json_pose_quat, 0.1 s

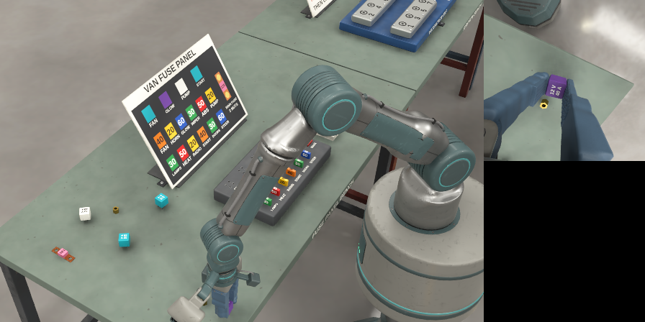R 461 335 44, 0 0 -100, 18 98 0, 26. Base. Camera 192 1211 1346, 18 -72 -67, -97 -25 0
{"arm": {"position": [0.461, 0.335, 0.044], "rotation": [0.001, 0.089, 0.996, 0.002], "gripper": 0.026}, "base": [0.000, 0.000, 0.000]}

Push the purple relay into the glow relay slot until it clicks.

{"arm": {"position": [0.464, 0.315, 0.095], "rotation": [0.000, 0.059, 0.998, 0.001], "gripper": 0.000}}
